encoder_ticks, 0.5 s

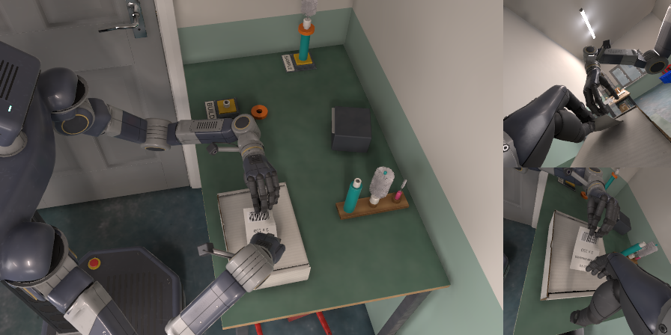R joints 41 68 -48 86 80 -99 -31, 511 -183 129, -3 -6 -100, 41 91 -7, 80, tips 15 -1 124, 21 94 126, 4 95 125, -13 94 122, -27 93 108. L joints 22 44 -40 74 113 -66 -72, 532 -38 140, 8 -82 -57, -6 56 -82, 0, tips 15 -39 124, 21 -48 125, 4 -52 125, -12 -46 121, -27 -49 109. Torso joints 462. Base. Camera 450 -630 1163, 6 57 -82, 99 -11 0
2512,2824,1499,3028,2953,924,1698,80,15,-1,124,21,94,126,4,95,125,-13,94,122,-27,93,108,2300,2550,1587,2887,3333,1297,1234,0,15,-39,124,21,-48,125,4,-52,125,-12,-46,121,-27,-49,109,462,0,0,2048

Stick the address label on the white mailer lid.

2480,2790,1457,3048,2915,977,1731,80,15,-1,124,21,94,126,5,94,125,-12,94,122,-28,96,107,2335,2522,1575,2867,3346,1263,1184,0,17,-52,119,21,-44,123,5,-50,124,-12,-45,120,-27,-49,109,462,0,0,2048
